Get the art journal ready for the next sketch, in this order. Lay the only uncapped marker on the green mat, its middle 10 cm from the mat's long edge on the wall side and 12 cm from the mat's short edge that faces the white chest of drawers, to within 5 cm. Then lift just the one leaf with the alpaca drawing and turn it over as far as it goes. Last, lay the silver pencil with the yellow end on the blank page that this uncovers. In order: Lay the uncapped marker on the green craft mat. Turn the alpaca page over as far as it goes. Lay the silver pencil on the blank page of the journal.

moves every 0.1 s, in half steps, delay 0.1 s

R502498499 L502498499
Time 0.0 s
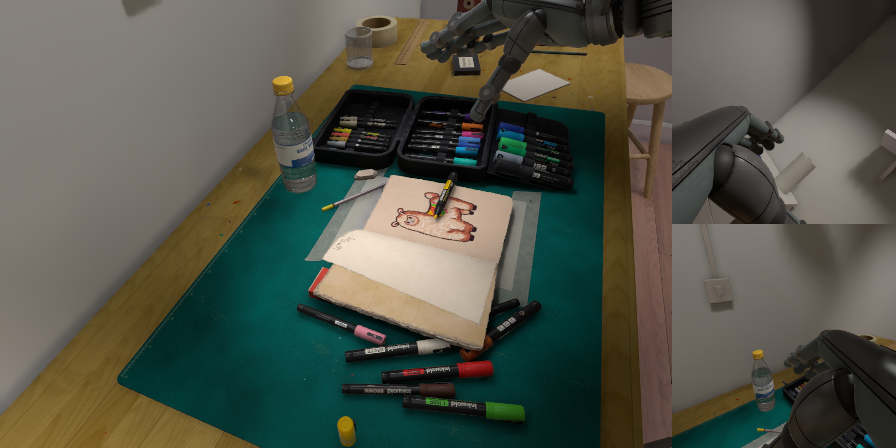C543 R532570394429570495468474591114t518487647i525624648m505625649r485625645l467623622e643559426 L526566160418500557556520581114t518513647i525376648m505376649r485375645l467377622e666587162

R502504499 L502504499
R502516499e499520498 L502516499e498518501
R504536499e501538497 L502536499e499536503
R504552501e504554494 L502554499e499550503
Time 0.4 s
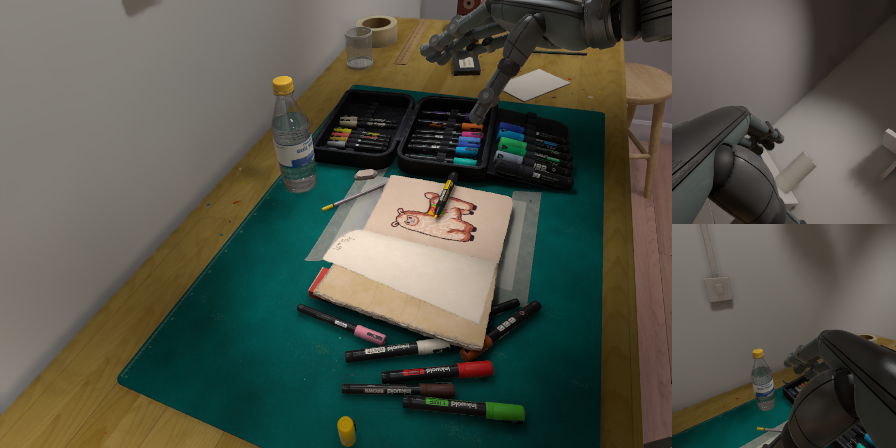C543 R532571393429570495468474591114t518487647i525624648m505625649r485625645l467623622e643561425 L526568160418500557556520581114t518513647i525376648m505376649r485375645l467377622e666588163

R502556499e506558494 L502558499e499552504
R502554499e504556494 L502554499e499550504
R502548499e499552498 L504548499e500550500
R503542501e495546504 L504542499e499550498
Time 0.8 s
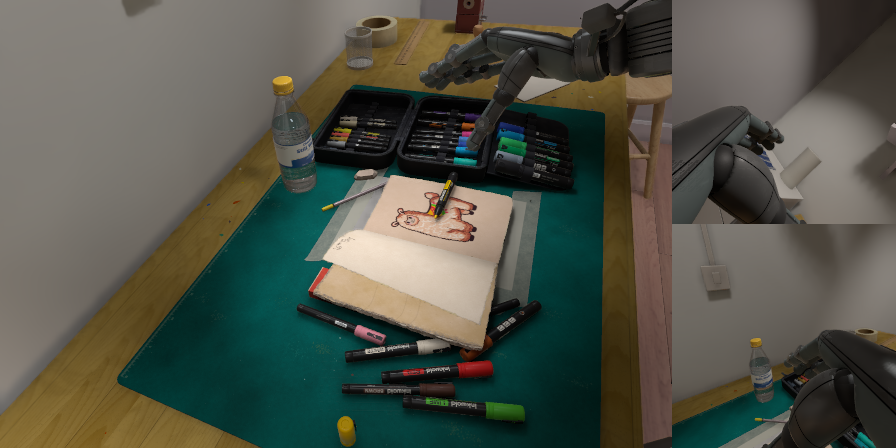C543 R532582393429570495468474591114t518487647i525624648m505625649r485625645l467623622e644570424 L525578160418500557556520581114t518513647i525376648m505376649r485375645l467377622e666597163

R502530499e487536513 L504532499e500544494
R502516499
R502504499
hold
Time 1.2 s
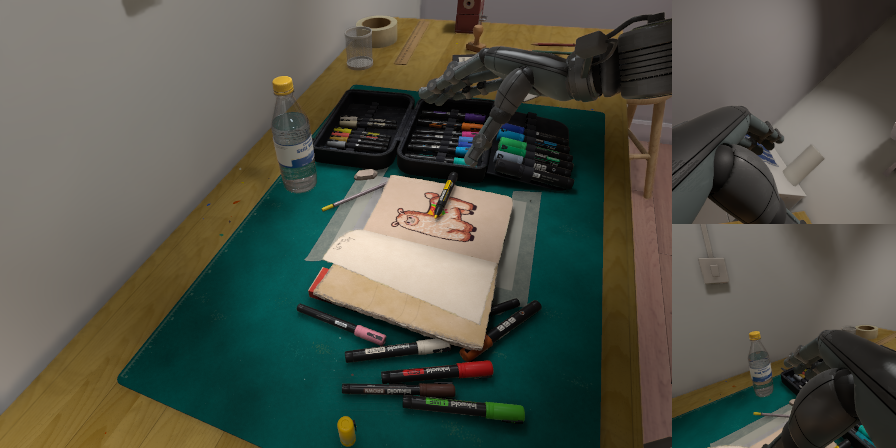C543 R532587394429570495468474591114t518487647i525624648m505625649r485625645l467623622e643577425 L526584159418500557556520581114t518513647i525376648m505376649r485375645l467377622e666605162

L503498501
hold
hold
hold
Ri498500500m500489500r500496501
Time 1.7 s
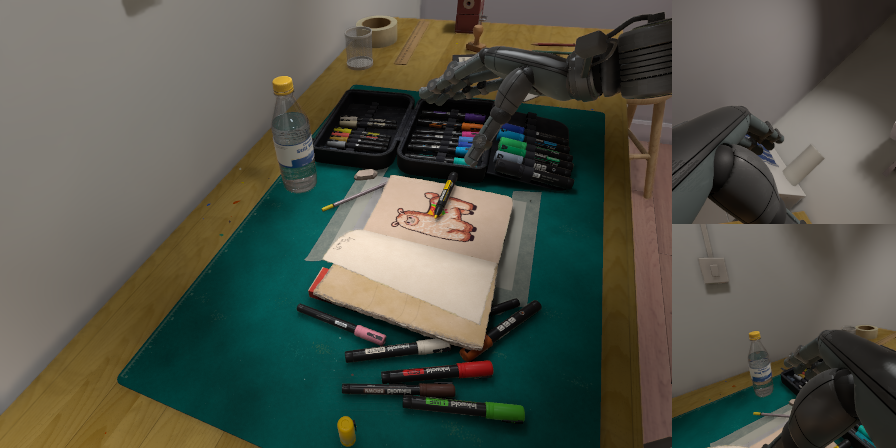C543 R532587394429570495468474591114t518487647i525624648m505625649r485625645l467623622e643577426 L526583160418500557556520581114t518513647i525376648m505376649r485375645l467377622e666605162

Ri496500500m500459491r500473498l501485506
Ri494500500m501435464r501433476l505449504
Ri495500499m502444446r503431446l509427476
Rm502471456r503457440l507443447
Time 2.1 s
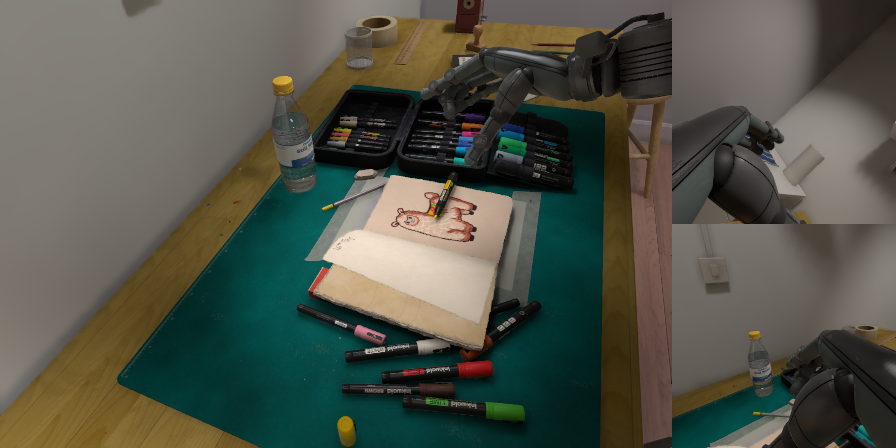C543 R532587394429570495468474591091t518487647i520624648m506568626r485573633l469586630e643577426 L526583160418500557556520581114t518513647i525376648m505376649r485375645l467377622e666605162

Rm501493479r502489459l503476449
Rl500498474
Rm500500494r500501496l500501491
R503502501502498499500t500502501i500499500r500500499l501501496
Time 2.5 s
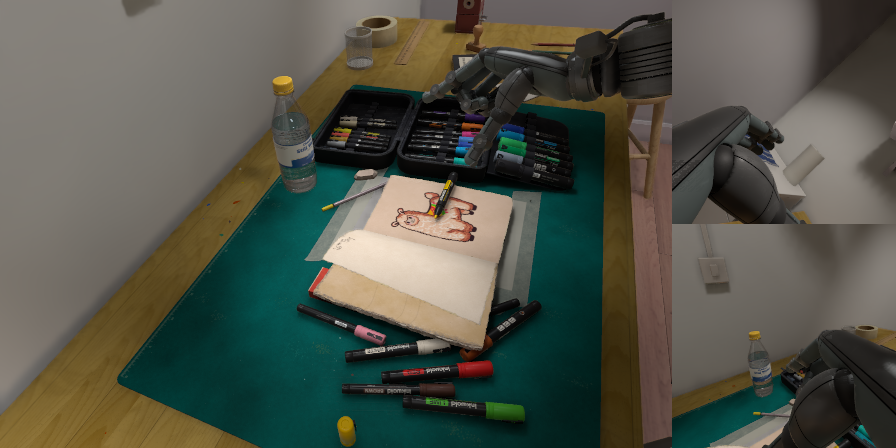C543 R532587394429570495468474591081t518487647i518619649m507552594r488548579l474545575e643577426 L526583160418500557556520581114t518513647i525376648m505376649r485375645l467377622e666605162

R506510506504492499500t500506501i500496500
R509520516508484497500t500509501i500494499
R514532525511474494500t500511501i500495499
R516542530515466493500t500509500i500496498
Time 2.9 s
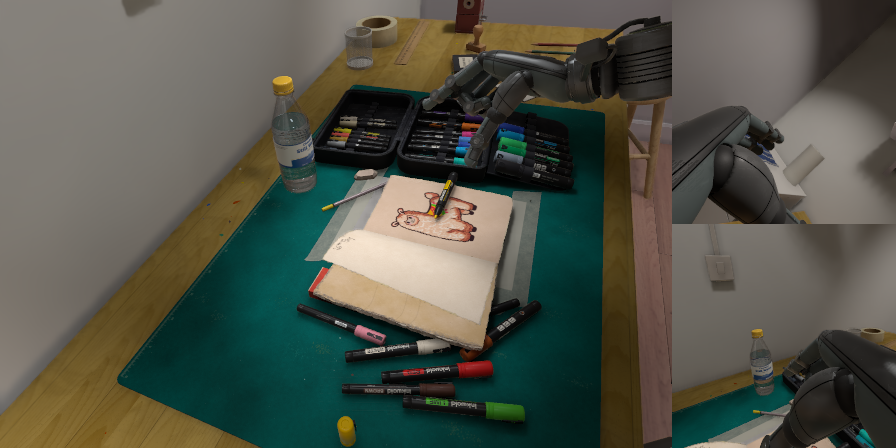C543 R533590395430571493462472588070t518494648i518611651m507552589r488548579l475546571e645574428 L526583160418500557556520581114t518513647i525376648m505376649r485375645l467377622e666605162

R519548534518460490500i500495499
R519550534518458490500t500503498i500493499
R519552534518458490500t500505500i500491496
R519558534518460492500t500509500i500490490
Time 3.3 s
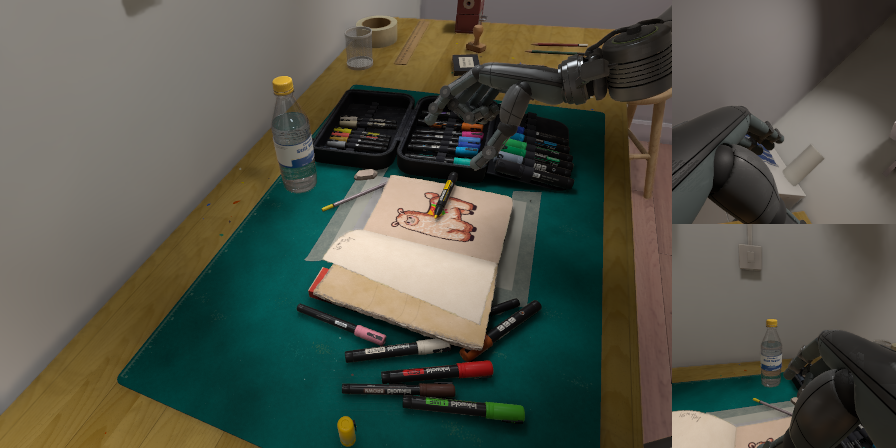C543 R536599401437576485441466573057t518502648i518603649m507552589r488548579l475546571e654556437 L526583160418500557556520581114t518513647i525376648m505376649r485375645l467377622e666605162

R520564535518460492500t500509498i500490485
R520572535518460490500t500510491i501491485
R520582535516462491500t500511484i501491491
R519590532514468491500t501510483i501491496
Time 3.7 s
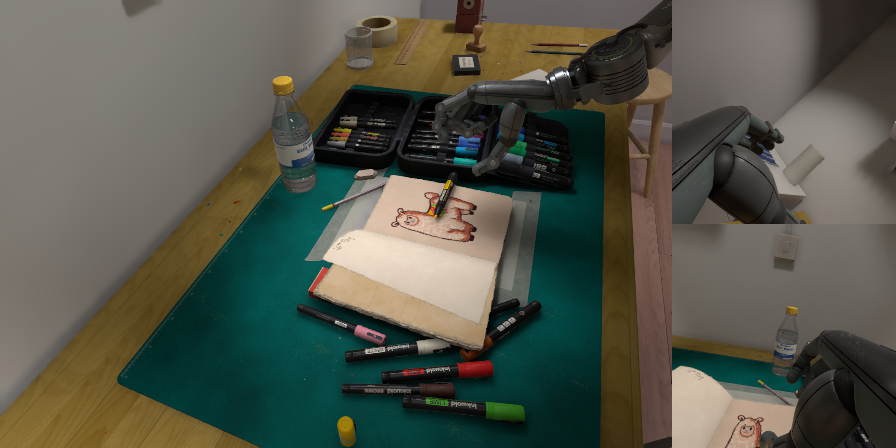C543 R539611407446582479423463552037t519515643i519589632m507552589r488548579l475546571e658546441 L526583160418500557556520581114t518513647i525376648m505376649r485375645l467377622e666605162

R520592527511476494500t501509488i501491499
R515584520507484496500t501509495
R511566513t501509499
R506546506502496499500t500500501i501496499m500500499r500500499l500500499
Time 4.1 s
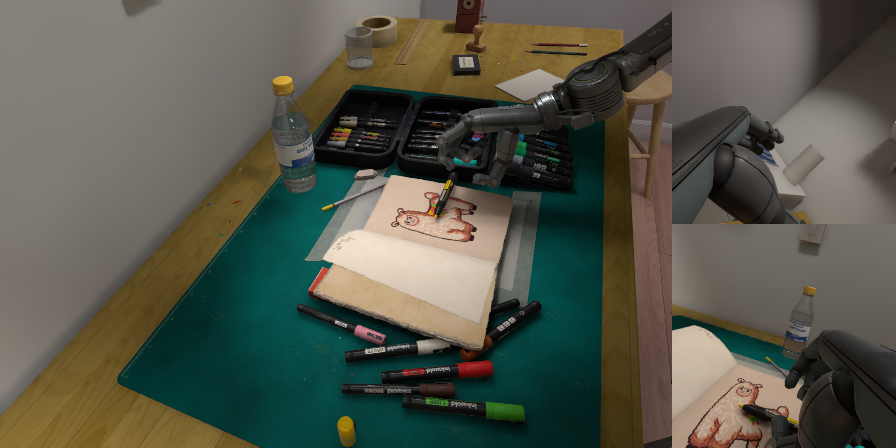C543 R542628411453585477415463538020t520527628i520579630m507552588r488548579l475546571e663553436 L526583160418500557556520581114t518513647i525376648m505376649r485375645l467377622e666605162

R505522503502498499500t500497500i500499500m500499500r500500499
R502508499t500500499i500501500r501500500
Rt501505499m500500501r500500501
R502498499i500501500l501500500
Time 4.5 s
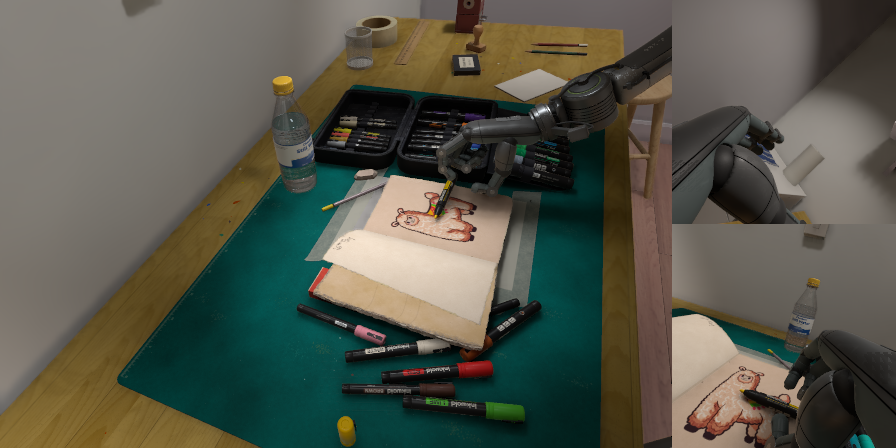C543 R542632412453585477414463536019t520528628i521579630m507551588r489548578l474546570e664559433 L526583160418500557556520581114t518513647i525376648m505376649r485375645l467377622e666605162

Rt500504499i500495498m500501499r500500499
R500496500499500498500t500501500i500499500m500501500r499500500
R495500504501502491500i500501500r499500500
R489502506503504484500m500500501r500500501
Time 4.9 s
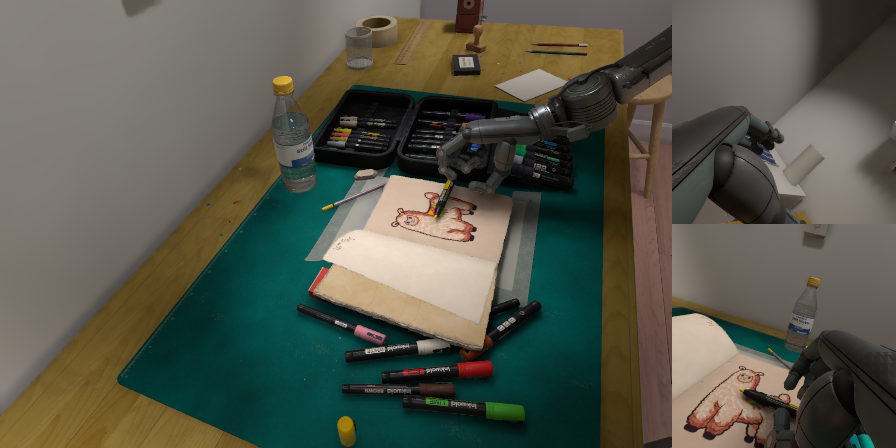C543 R542632412454586477414464537014t520533628i521577629m507552588r488548578l475546570e664559433 L526583160418500557556520581114t518513647i525376648m505376649r485375645l467377622e666605162

R484506508505506477500
R482508508505506471500
R479510507504506467500
R481512506505506465500
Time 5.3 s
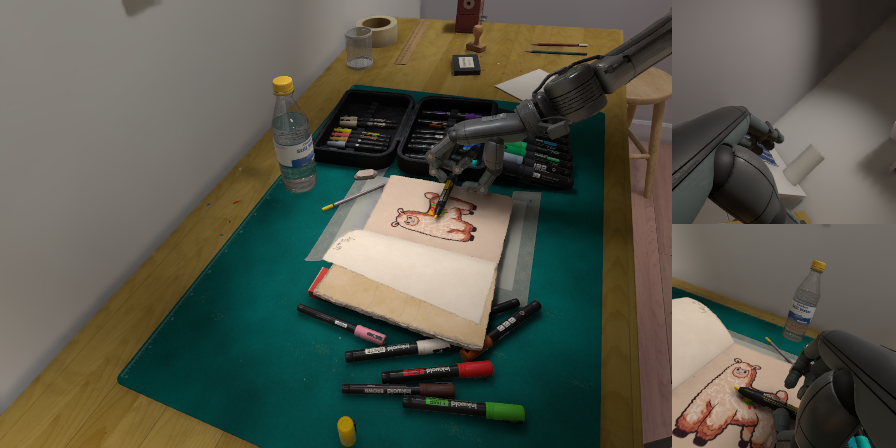C543 R540634414466592480411476539015t520533628i521579629m507552589r488548579l475546571e658558436 L526583160418500557556520581114t518513647i525376648m505376649r485375645l467377622e666605162

R482518504506506466500
R491526503505504471500
R496530501505502477500
R502526499505500484500
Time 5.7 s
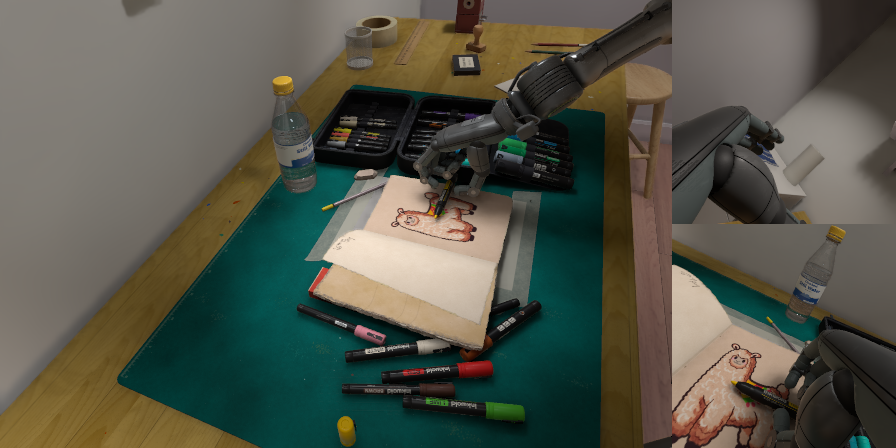C543 R537639415484597484409492542015t520533628i521579629m507552589r488548579l475546571e648559436 L526583160418500557556520581114t518513647i525376648m505376649r485375645l467377622e666605162

R501516497
hold
hold
hold
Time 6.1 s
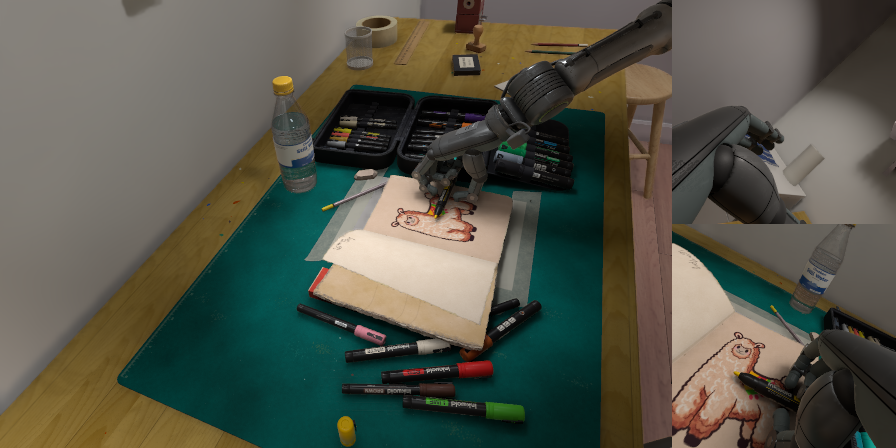C543 R537642415489598486409496541015t520533628i521579629m507552589r488548579l475546571e646563435 L526583160418500557556520581114t518513647i525376648m505376649r485375645l467377622e666605162

hold
hold
R504496499
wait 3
R502496499t500501500
Rt500504500i500496500
Rt500505500
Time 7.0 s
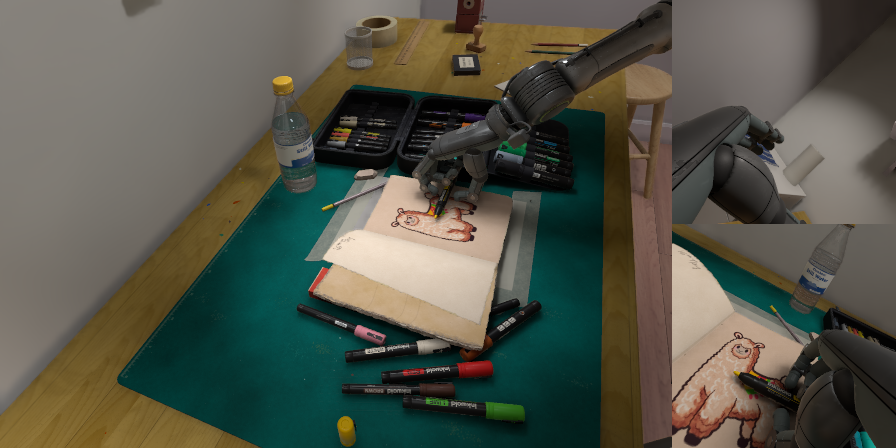C543 R538642415489598486409496541015t520533628i521579629m507552589r488548579l475546571e646563435 L526583160418500557556520581114t518513647i525376648m505376649r485375645l467377622e666605162

R504498499501500502500i500495500
Ri500495500
Rt500501500i500495500
Rt500501500i500495500
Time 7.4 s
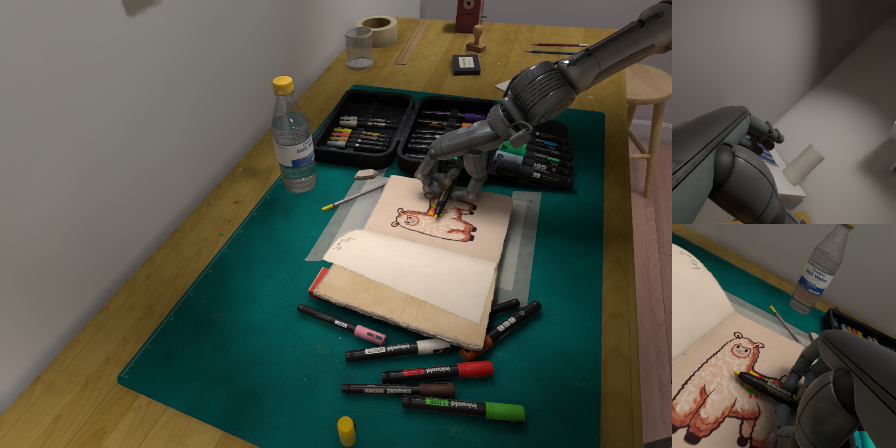C543 R538642415489598486409496541007t520538628i521573630m507552589r488548579l475546571e647563435 L526583160418500557556520581114t518513647i525376648m505376649r485375645l467377622e666605162

Rt500502500i500495500
Rt500503500i500495500
R500496500t500499500i500499500
R500492500501500502500t501501498i501498498m500500499r500500498
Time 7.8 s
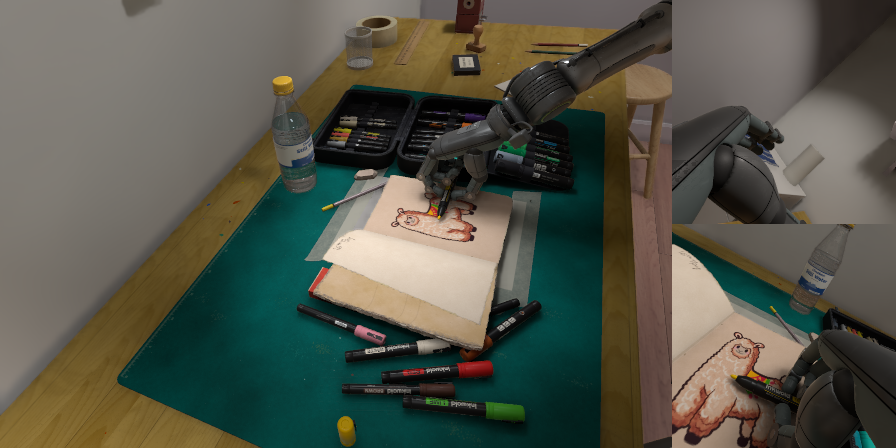C543 R538642415489598486409495541004t520539628i521570630m507552589r488548579l475546571e647563435 L526583160418500557556520581114t518513647i525376648m505376649r485375645l467377622e666605162

R499488498500500506500t501504497i501496497m500500496r500500496l500500497
R497480499500500513500t501506497i501495497l501500497
R495472497497498518500m500500496r500500496l501501497
R493462498497498524500t500506498i501495498m500500496r500500497l501501497
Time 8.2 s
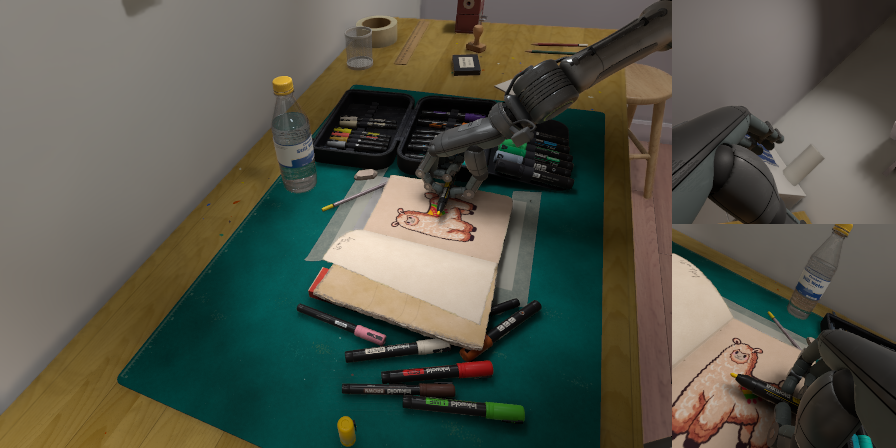C543 R537639415484598486409491541003t521539627i522569629m507552585r488548575l475546568e647562435 L526583160418500557556520581114t518513647i525376648m505376649r485375645l467377622e666605162

R492454496495496529500m500500496r500500497
R491448497494496534500m500500496r500500497l500500497
R491448497494496534500i501494498m500500496r500501497l500500497
R491454497495498529500
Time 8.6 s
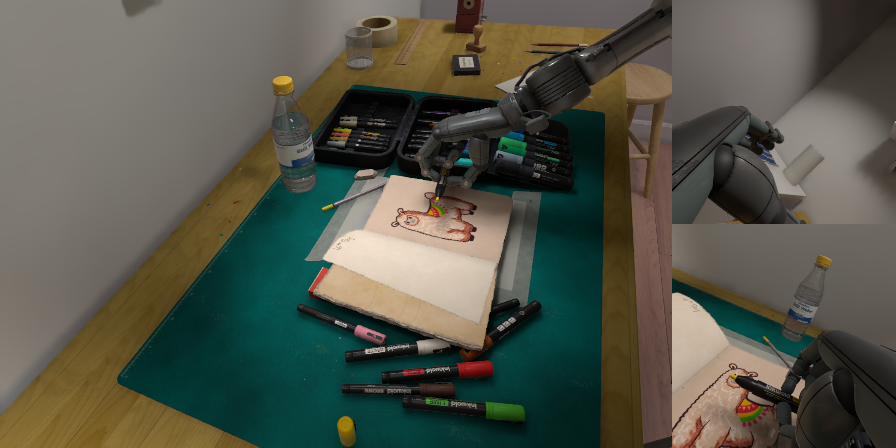C543 R534631415467593483411476540003t521539627i522569629m508552580r489548572l475547564e651557437 L526583160418500557556520581114t518513647i525376648m505376649r485375645l467377622e666605162

R492464496497498524500t501506498m500500497r500501497l500501498
R497478497499498515500
R499490498m500501497r499501497l500501498
hold
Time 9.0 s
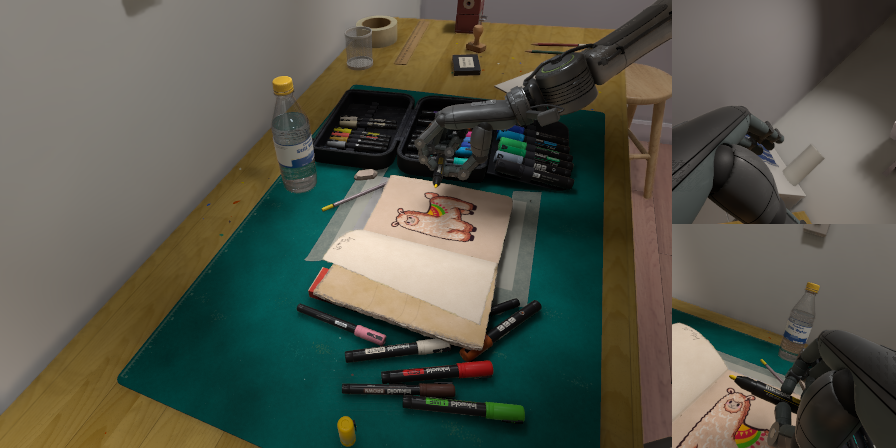C543 R532625414456588480414466539003t521539628i522568630m508552576r489549569l474548562e653554438 L526583160418500557556520581114t518513647i525376648m505376649r485375645l467377622e666605162

hold
R479492488499500504500r500502499l500501500
R453486473501500508500
R426478459500498513500
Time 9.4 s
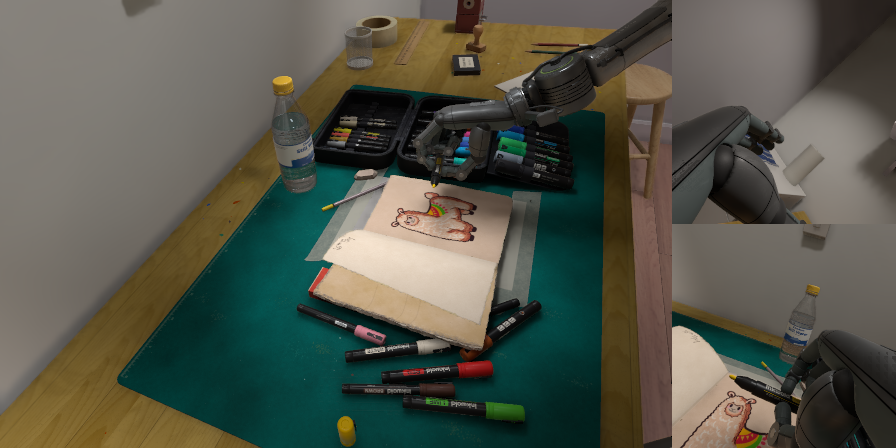C543 R530625413455587480415465539003t521539628i522568630m508553575r488550567l474549561e653555438 L526583160418500557556520581114t518513647i525376648m505376649r485375645l467377622e666605162

R410474450501496515500
R400472445501496516500
R397472443501498516500
R398472445501498516500
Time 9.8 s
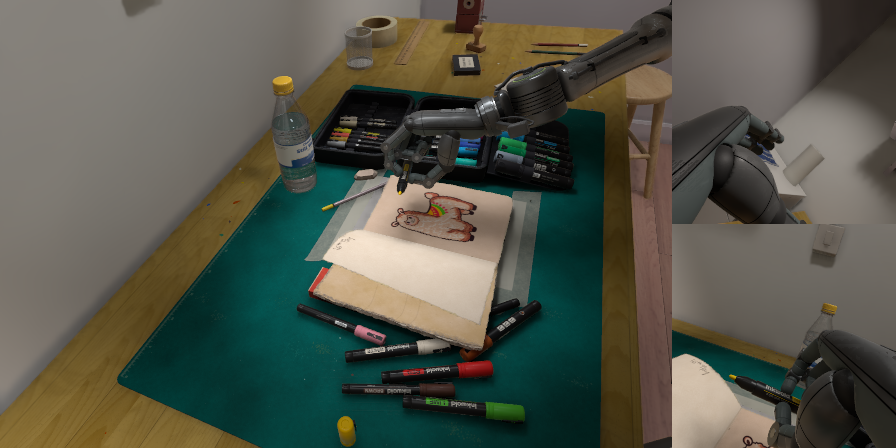C543 R513621405448583480418457537003t521539628i522568630m508553575r488551567l474549561e644567432 L525583160418500557556520581114t518513647i525376648m505376649r485375645l467377622e666605162

R398472445501498516500
R397472443501496516500
R397472443501496516500
R398476441501498515500
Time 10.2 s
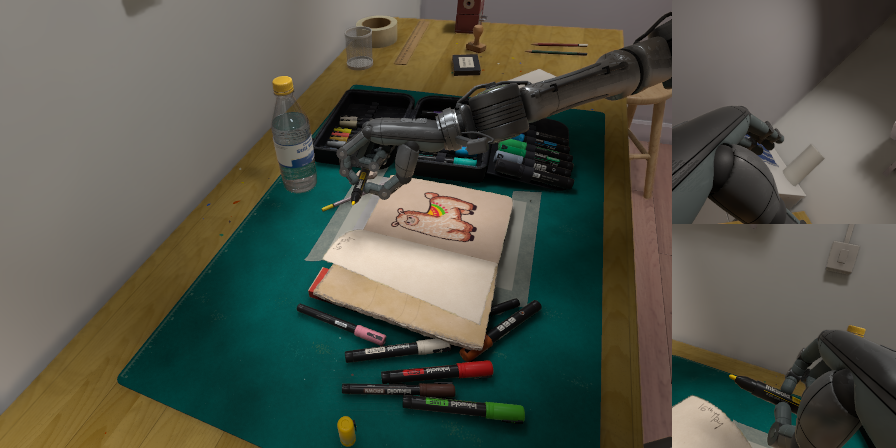C543 R494616395440577479421449535003t521539628i522568630m508553575r488551567l474549561e630580423 L526583160418500557556520581114t518513647i525376648m505376649r485375645l467377622e666605162

R400480438499500511500
R400488434
R401494429502500499500
R405506424502502493500
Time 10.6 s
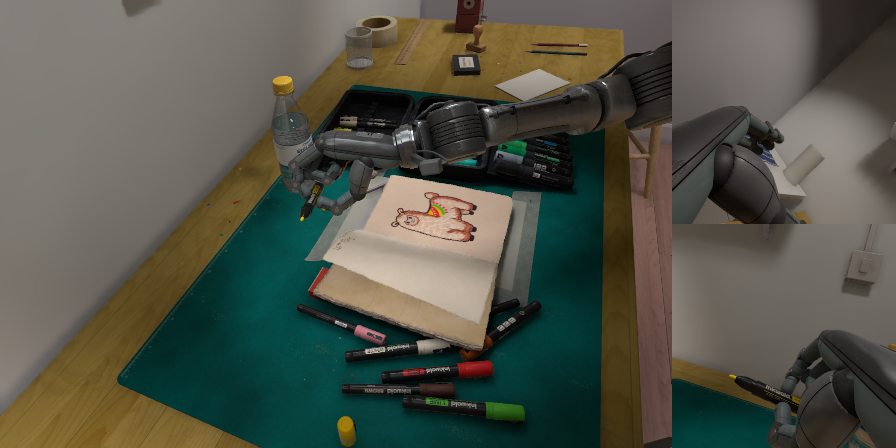C543 R475613384436574479424445535003t521539628i522568630m508553575r488551567l474549561e614590411 L526583160418500557556520581114t518513647i525376648m505376649r485375645l467377622e666605162

R409514421502504487500
R414524417502506480500
R416530416502506474500
R419538415503506470500
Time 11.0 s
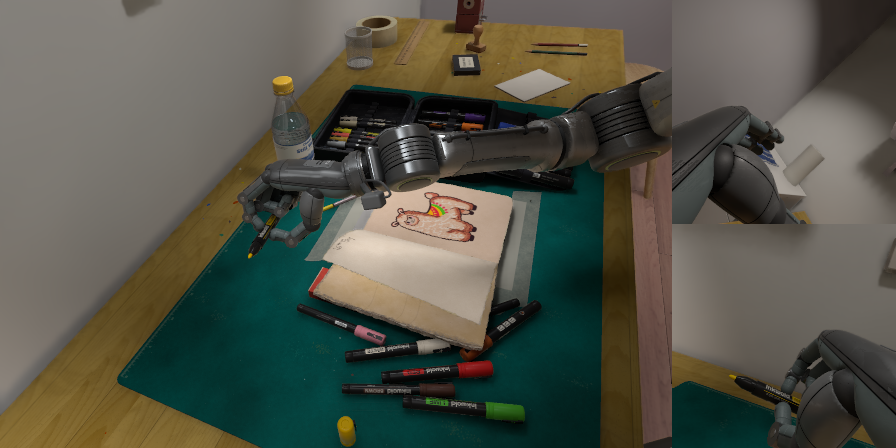C543 R458617370443580481420451536003t521539628i522568630m508553575r488551567l474549561e595596394 L526584160418500557556520581114t518513647i525376648m505376649r485375645l467377622e666605162

R422544418502506468500
R431554424503506465500
R438566434502506461500
R452576451503506459500
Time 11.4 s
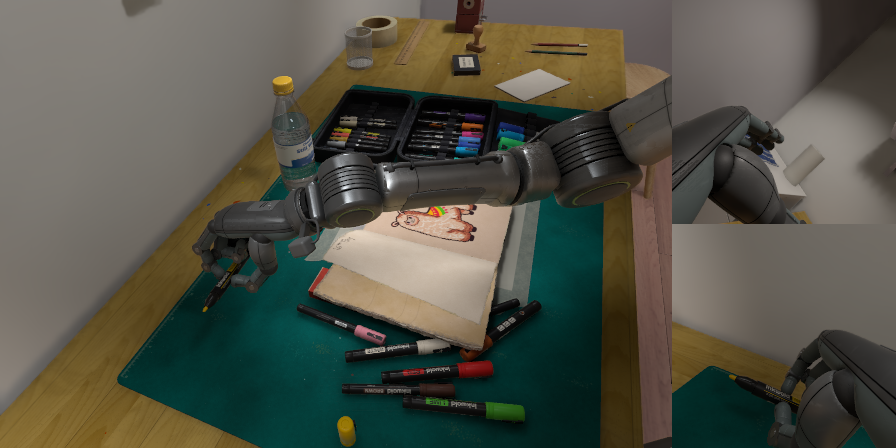C543 R444627356460590483413468539003t521539628i522568630m508553575r488551567l474549561e576595375 L526584159418500557556520581114t518513647i525376648m505376649r485375645l467377622e667605162

R463580466501506460500
R479574480503504465500
R489560491501504472500
R499542496502502480500
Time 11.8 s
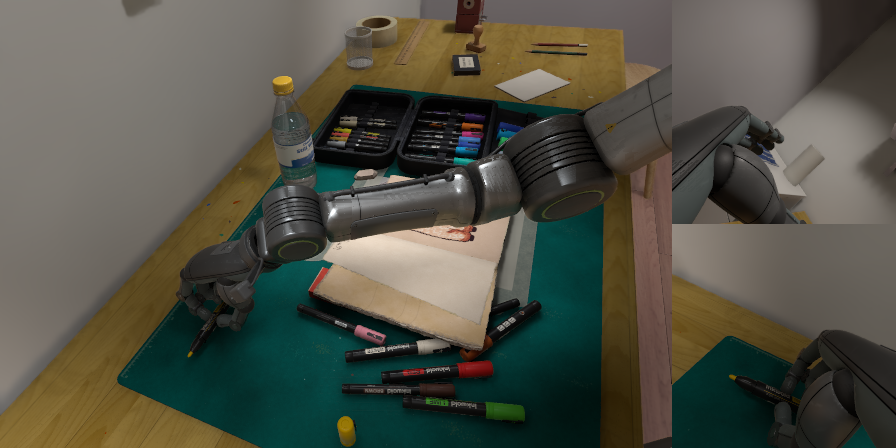C543 R439642349482597485409489541003t521539628i522568630m508553575r488551567l474549561e559587362 L526584159418500557556520581114t518513647i525376648m505376649r485375645l467377622e667605162

R500524500500502487500
hold
hold
hold
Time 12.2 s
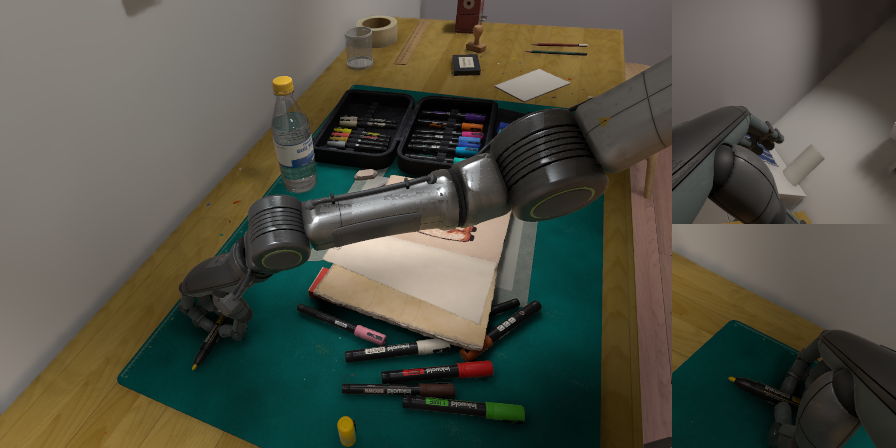C543 R439646349489598485409497542003t521540628i522568630m508553575r488551567l474549561e553582358 L526584159418500557556520581114t518513647i525376648m505376649r485375645l467377622e667605162

hold
hold
R503500501
hold
Rt502506498
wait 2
Rt501503499i500497499
R503500501501500502500t499500500i500499500
Rt500499500i500501500
R503498501
R503488501t500499500i500501500
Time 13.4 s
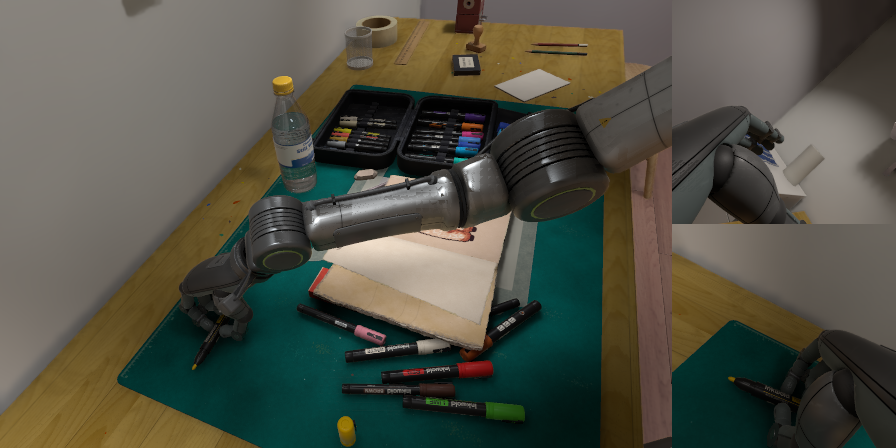C543 R438647349489598485409496542005t521538628i522569630m508553575r488551567l474549561e554582358 L526584159418500557556520581114t518513647i525376648m505376649r485375645l467377622e667605162

R503472501t500499500i500501500
R505446503499500503500t500495500i500506500m500500501r500500501
R510424505498500507500t499491502i498510500m500499506r500497504l500499502
R520410508499498515500t499490502i498512500m500499507r500497507l501498506
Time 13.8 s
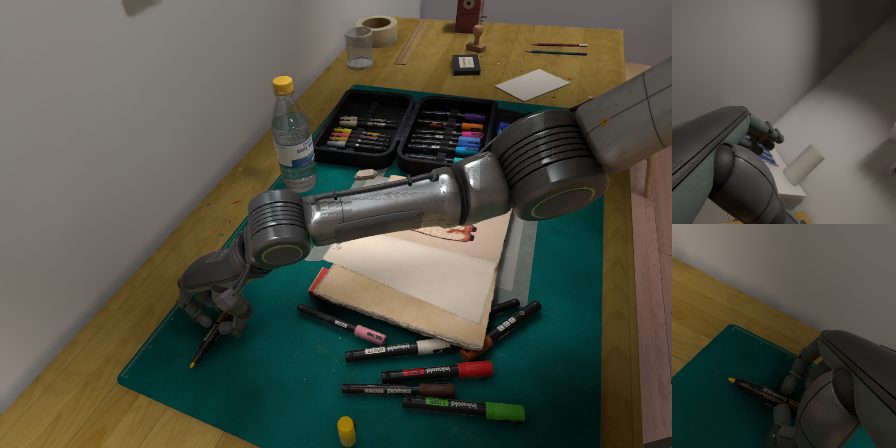C543 R439643349488598485409495542008t521536628i522571630m508553575r488551567l474549561e555583359 L526584159418500557556520581114t518513647i525376648m505376649r485375645l467377622e667605162

R527404510497498524500t499490501i498511499m500500507r500500505l501498504
R529408511497496528500t499493499i499508499m500500507r500500503l501497504
R529416511494498527500t499497499i499505500m500500506r500500502l501498503
R521442508496498520500r500500502l501499503
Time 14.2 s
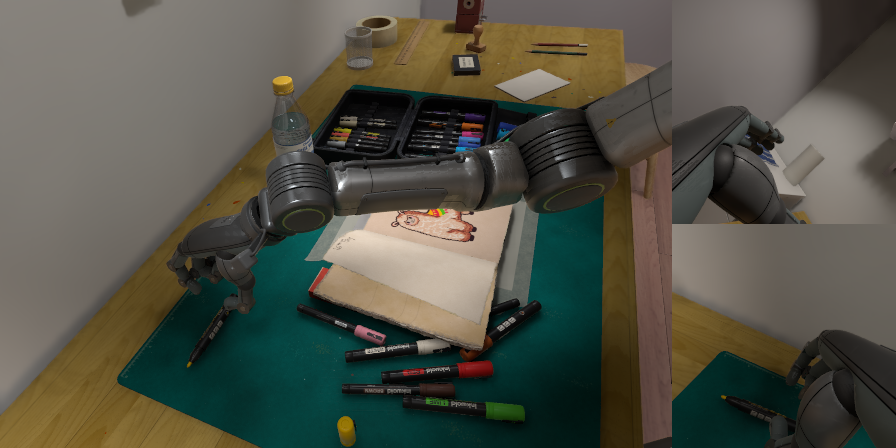C543 R442626351476596484410484541027t520524629i520585629m508552584r488549573l474547566e563588368 L526583159418500557556520581114t518513647i525376648m505376649r485375645l467377622e667605162

Rm500500502r500500502
R504490501r500500502l500500502
Rm500500501r500500502l500500502
R502498499r500500502
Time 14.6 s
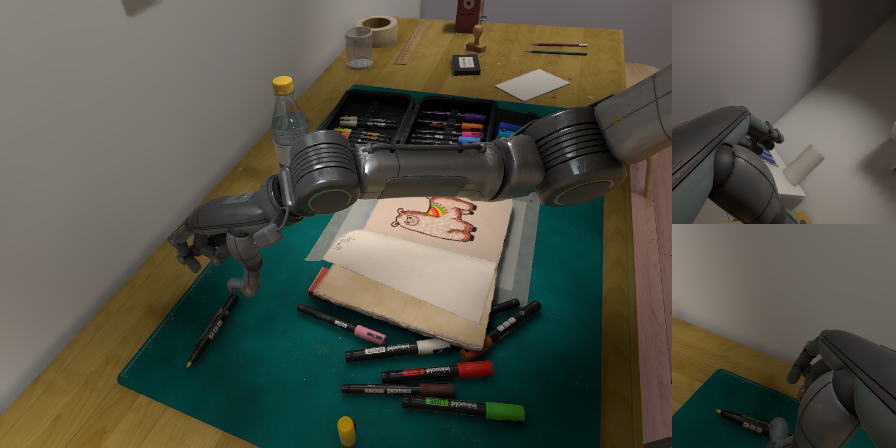C543 R444619352468593483412477541029t519523628i519588630m508552588r488549576l475546569e567591372 L526583159418500557556520581114t518513647i525376648m505376649r485375645l467377622e667605162

Rl500501501
Rr500499501
Rr500499501
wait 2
Ri500501501
Rt501497507i499506509
Rt502485517i498519518
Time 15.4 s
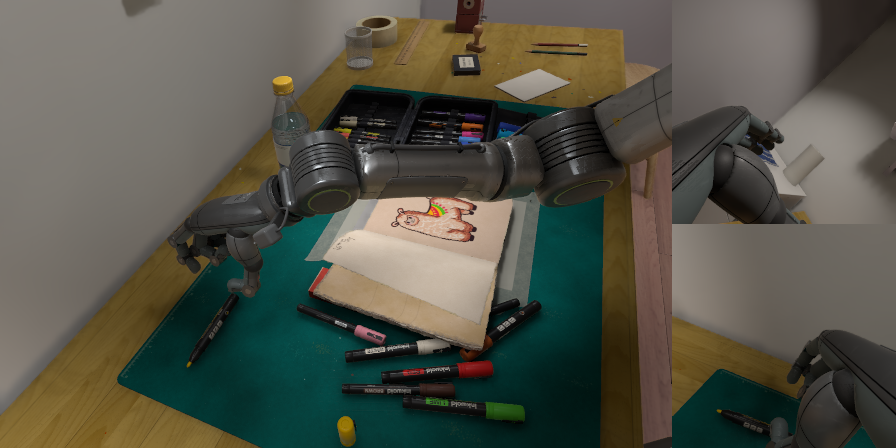C543 R444619352468593483412477541029t519523629i519588631m508552588r488548579l474546571e567591372 L526584159418500557556520581114t518513647i525376648m505376649r485375645l467377622e667605162

Rt501472518i499530516
Rt499469510
Rt499480502
Rt498492499i500506499
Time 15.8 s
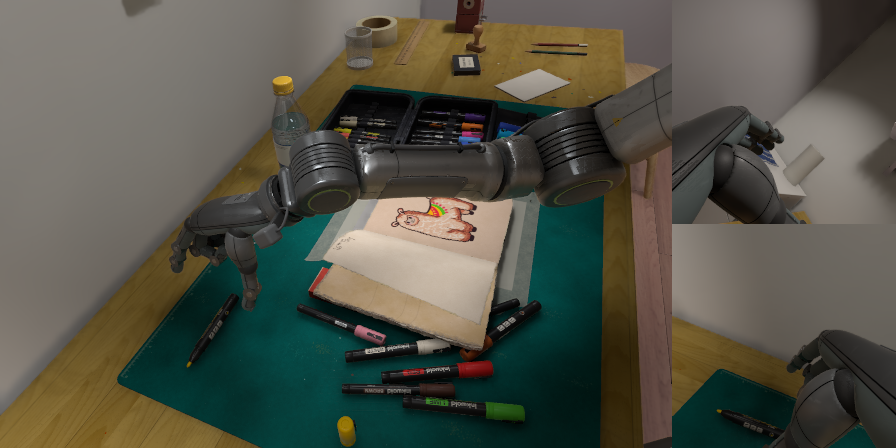C543 R444619352468593483412477541075t520493648i518619649m508552588r488548579l474546571e567591372 L526584159418500557556520581114t518513647i525376648m505376649r485375645l467377622e667605162

Rt498497499i500504499
Rt499498500
hold
R512496504499498503500t500508501i500493501
R537492515498498507500t500512501i500490501
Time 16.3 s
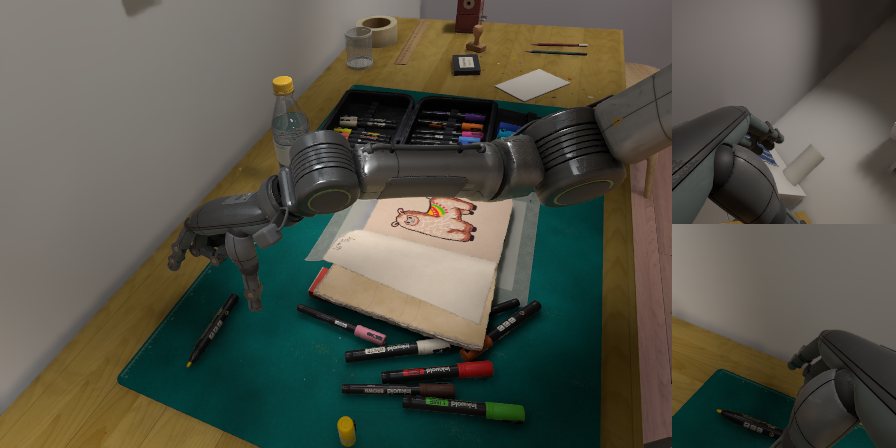C543 R444619352468593483412477541083t518487647i518624648m508552588r488548579l474546571e567591372 L526584159418500557556520581114t518513647i525376648m505376649r485375645l467377622e667605162

R567488531496496514500t500513501i500488501
R596484542494494519500t500511500i500490500
R616482550493492523500t500511500i500490500
R625482554491492524500t500511500i500489500
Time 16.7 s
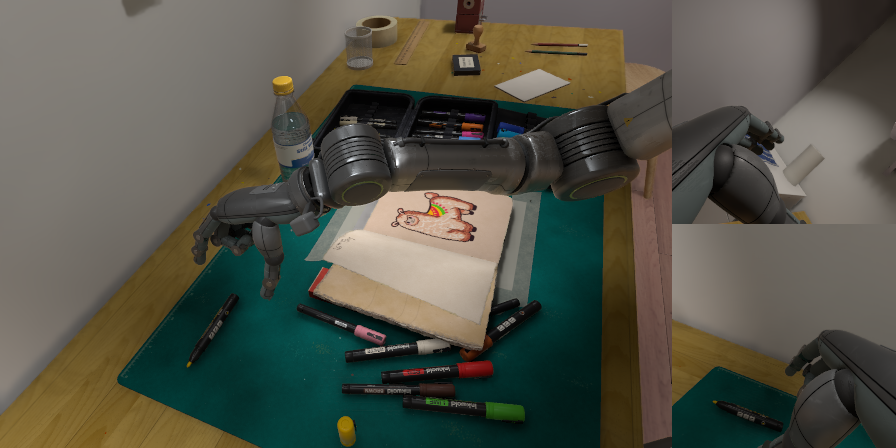C543 R453617356462590481413472539061t518502648i518610649m508552588r488548579l474546571e578595380 L526584159418500557556520581114t518513647i525376648m505376649r485375645l467377622e667605162

R626484555492492526500t500511500i500489500
R624484556492492526500t500511500i500489500
R623484554492492526500t500510500i500489500
R625486554493492523500t500509500i500489500
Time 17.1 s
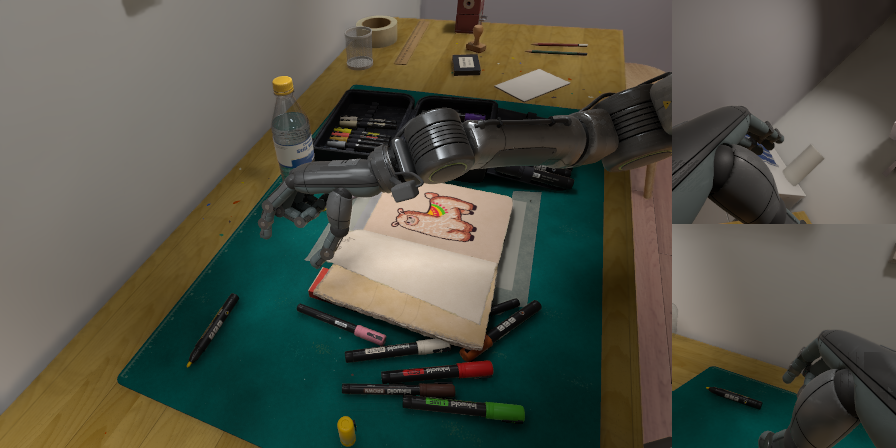C543 R475614365449582475416460537041t518515648i518596649m508552588r488548579l474546571e604597398 L526583160418500557556520581114t518513647i525376648m505376649r485375645l467377622e667605162

R625490554494494519500t500509500i500489500
R625498554496496512500t500509500i500490500
R623504552500498506500t500509500i500496500
R620514551504500499500t500503500i500496500
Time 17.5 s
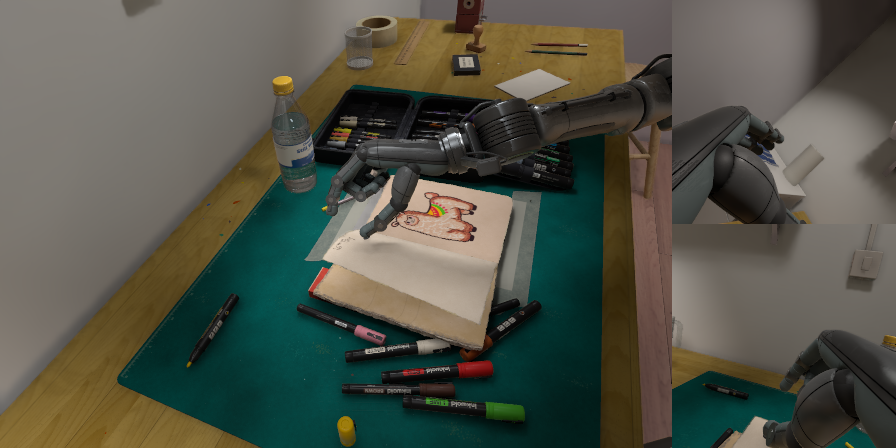C543 R496612375441575470420451536023t518527648i518583649m508552588r488548579l474546571e629590413 L526583160418500557556520581114t518513647i525376648m505376649r485375645l467377622e666605162

R619520549508502493500t500503500
R617526550509504489500t500502499i500495499m500500499r500500499
R617528550510506486500t499500500i500499500m499500500r499500500
R616530550511508484500t500501500i500499500
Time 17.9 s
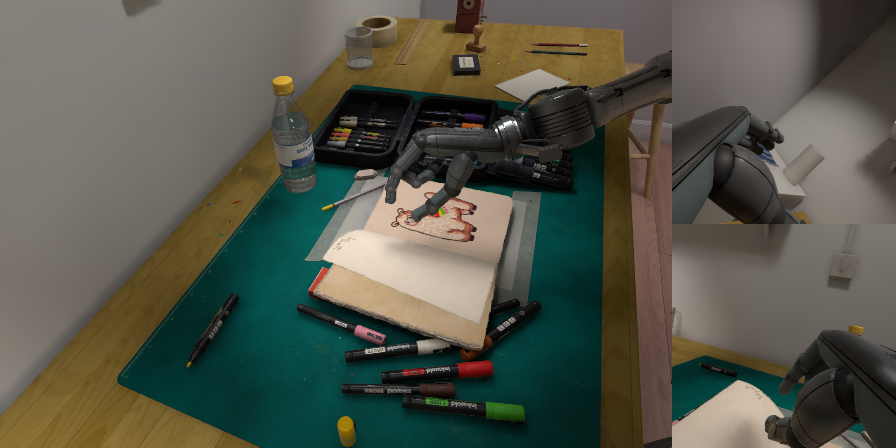C543 R518616384443578474419452535016t518532648i518579649m508552588r488548578l474546571e648580422 L526583160418500557556520581114t518513647i525376648m505376649r485375645l467377622e666605162

R615530548511508484500t500505499i500496499m500500499r500500499l500500499
R615530548511508482500t501500500i499500500m500500501r501500500l501500500
R615532548511508482500t500499500m500500501
R615532548511508482500t500498501m500500501r500500501
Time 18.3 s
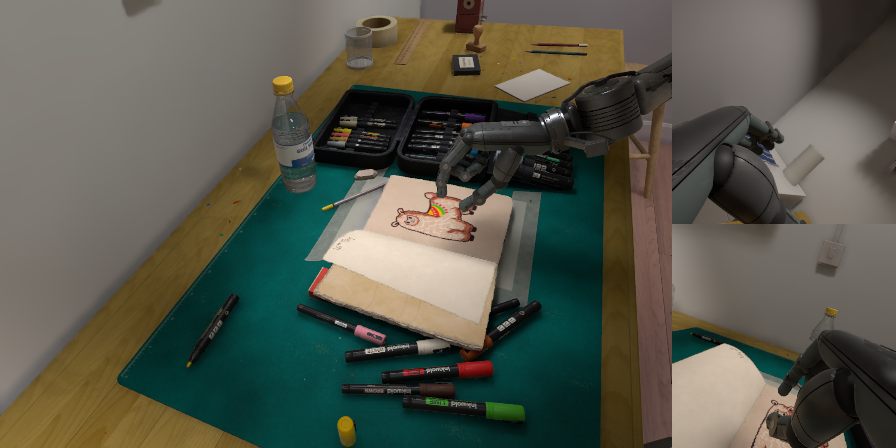C543 R539622393450584482417458536011t518535647i518576648m507552587r488548578l474546570e664568427 L526583160418500557556520581114t518513647i525376648m505376649r485375645l467377622e666605162

R612536547513508481500i500501500
R605544543516508478500
R588552536517510475500
R559554525517510475500
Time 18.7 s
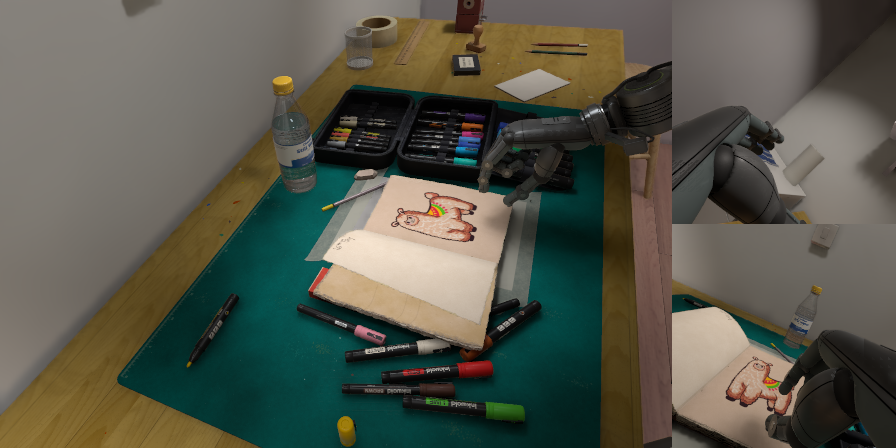C543 R559629402459591491414465537015t518533648i518579649m507552588r488548579l475546571e677558428 L526583160418500557556520581114t518513647i525376648m505376649r485375645l467377622e666605162

R531546511512508479500
R511532503510506484500
R504518499
hold
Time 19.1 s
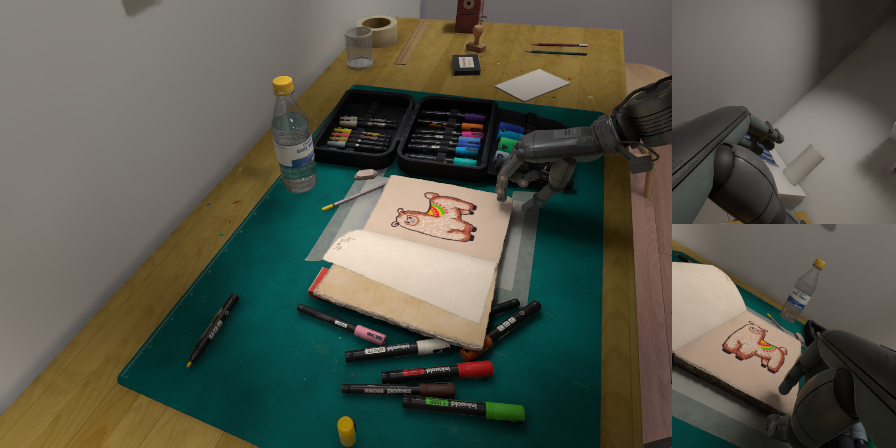C543 R567638405471596501412473539015t518533648i518579649m507552588r488548579l475546571e681563424 L526583160418500557556520581114t518513647i525376648m505376649r485375645l467377622e666605162

hold
hold
R498494501
R494490502500498500500
